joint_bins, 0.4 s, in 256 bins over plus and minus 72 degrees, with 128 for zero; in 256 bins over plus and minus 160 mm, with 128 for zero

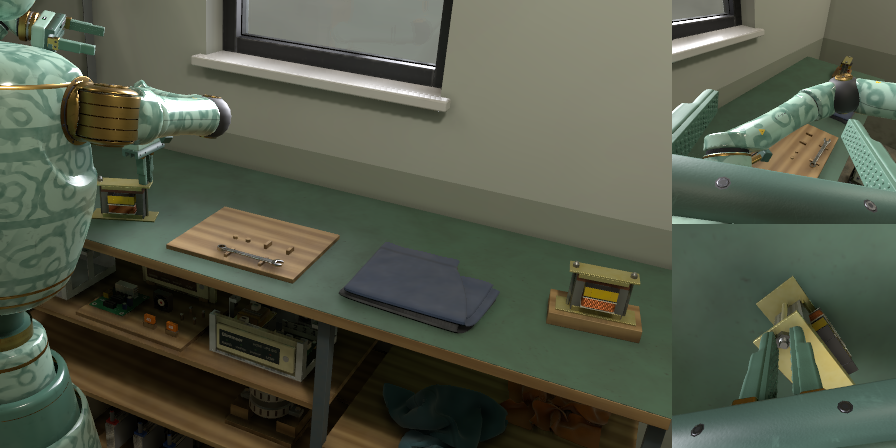R joints 83 17 -89 81 -136 103 130, 513 -60 108, 1 -1 -100, -99 15 -1, 12. L joints 113 50 -87 136 61 -27 -127, 400 -10 472, 38 -91 -18, -92 -35 -15, 110. Torso joints 341. Base. Camera -1065 -927 815, 89 20 -42, 25 -97 7

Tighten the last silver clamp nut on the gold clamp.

128 128 128 128 128 128 128 63 128 128 128 128 128 128 128 255 128 128 128 128
